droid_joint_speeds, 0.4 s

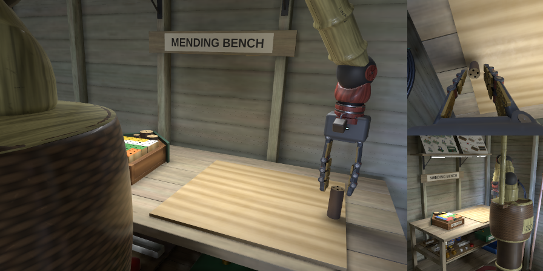R joints 40 48 29 63 1 40 -30, 567 -450 940, 0 0 -100, 18 98 0, 46. Torso joints 417. Base. Camera -205 -421 1240, 88 39 -26, 41 -91 3

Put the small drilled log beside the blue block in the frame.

[0.00, 0.01, 0.00, -0.01, 0.00, 0.01, 0.00, 0.83, 0.000, 0.000, 0.000, 0.000]
